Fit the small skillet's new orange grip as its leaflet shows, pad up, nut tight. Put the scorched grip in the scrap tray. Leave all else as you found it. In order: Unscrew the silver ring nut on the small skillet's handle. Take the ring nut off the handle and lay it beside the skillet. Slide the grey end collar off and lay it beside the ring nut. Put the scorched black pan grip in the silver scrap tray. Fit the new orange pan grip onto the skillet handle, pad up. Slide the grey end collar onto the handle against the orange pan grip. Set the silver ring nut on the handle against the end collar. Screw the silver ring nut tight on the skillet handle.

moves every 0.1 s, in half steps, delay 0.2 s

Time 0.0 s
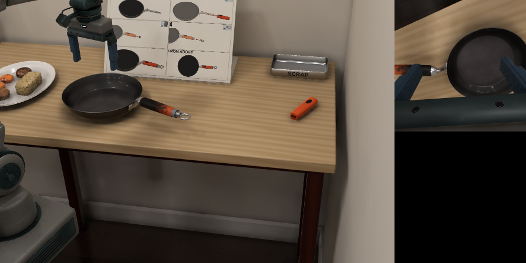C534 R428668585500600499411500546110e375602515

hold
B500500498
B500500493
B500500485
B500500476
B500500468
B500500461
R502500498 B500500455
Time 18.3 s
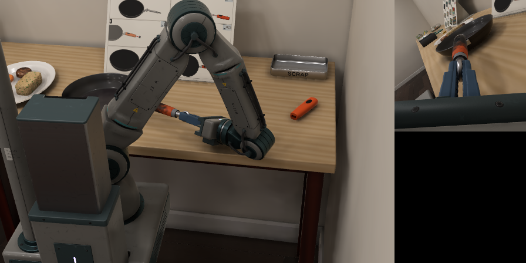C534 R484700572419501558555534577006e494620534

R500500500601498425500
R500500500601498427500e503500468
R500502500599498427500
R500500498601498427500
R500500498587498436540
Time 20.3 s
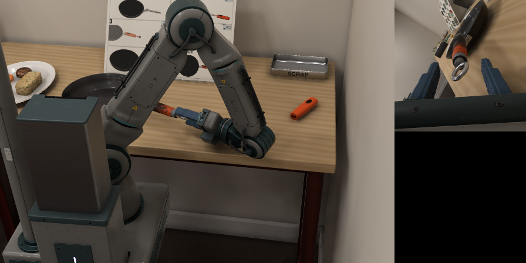C534 R484700572418502558531585542058e493620539

R500498500476500517460
R500500500495500503479
hold
hold
R500500500508500493500
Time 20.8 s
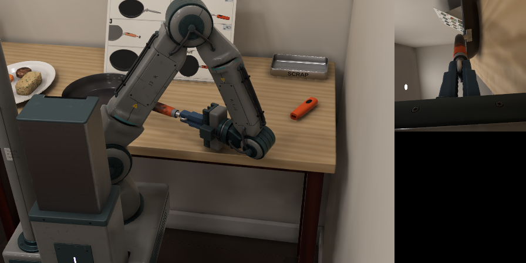C534 R484700572418501558500600498006e492620542

R500500500541500470500
R500500500577498444500
R500500500596498430500
R500500500601498427500
R500500500601498427500
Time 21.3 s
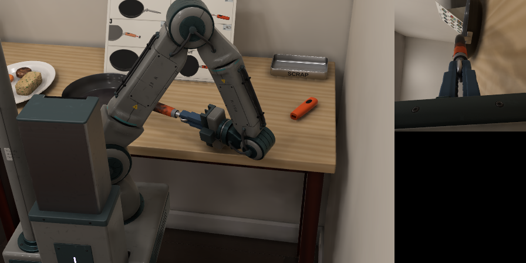C534 R484700572419501558519595526006e493620540

R500500500601498427500e501496465
R500500500601498425500
R500500498599498425500
R500500498599498427500
R500502500599498427500
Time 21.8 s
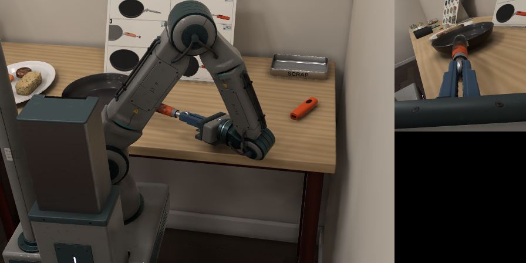C534 R484700572418500558558512581006e494620532

R500502500601498427500
R500500500601498427500
R500500500601498427500e501500464
R500500498594498432500
R500500498560500455500
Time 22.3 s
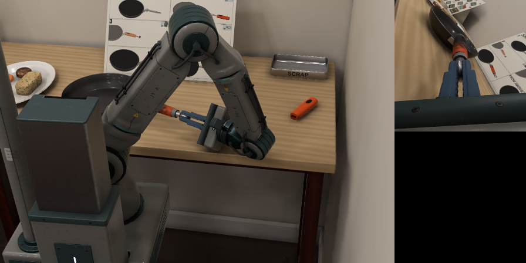C534 R484700572418501558531416544006e495620525

R500500500523500480500
hold
hold
hold
hold
